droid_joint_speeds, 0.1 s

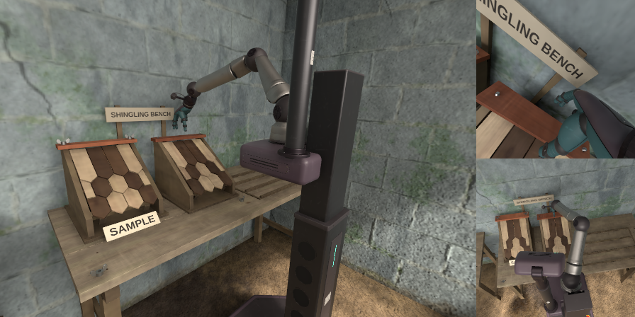R joints 22 53 43 71 -58 35 36, 743 28 1105, 1 1 -100, 100 -1 1, 89, tips 15 -5 124, 24 99 126, 6 100 126, -10 40 66, -21 39 60. Torso joints 816. Base. Camera -386 706 1264, 68 -69 -25, -71 -71 4

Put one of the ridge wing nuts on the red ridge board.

[-0.16, -0.30, -0.14, 0.41, -0.07, -0.10, 0.44, 0.29, 0.000, 0.011, -0.004, 0.000, -0.022, 0.005, 0.000, -0.027, 0.006, 0.000, 0.000, 0.000, 0.000, 0.000, 0.000, 0.000, 0.000, 0.000, 0.00]
